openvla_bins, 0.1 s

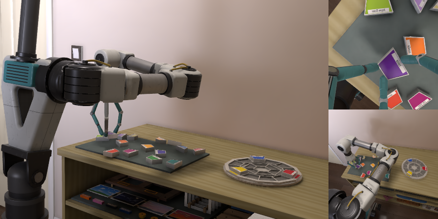R -231 93 1672, -4 98 19, 94 10 -33, 35, tips 0 -15 199, 36 21 199, -13 8 199. Base. Camera 494, 4 -98 -19

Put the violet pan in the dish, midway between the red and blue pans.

140 129 126 128 130 129 29 128 128 128 128 128 128 128 128 128 128 128 128
